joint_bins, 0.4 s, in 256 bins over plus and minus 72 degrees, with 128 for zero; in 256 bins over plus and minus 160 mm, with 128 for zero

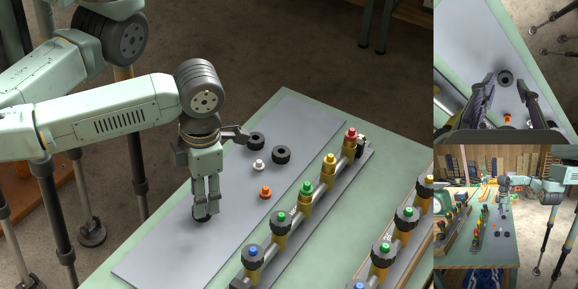R joints 90 92 -77 139 -80 97 -5, 516 -110 55, 0 0 -100, -82 57 0, 44. Torso joints 614. Camera 985 -719 916, -42 59 -69, 82 58 0

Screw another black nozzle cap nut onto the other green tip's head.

128 127 126 128 126 127 127 94 128
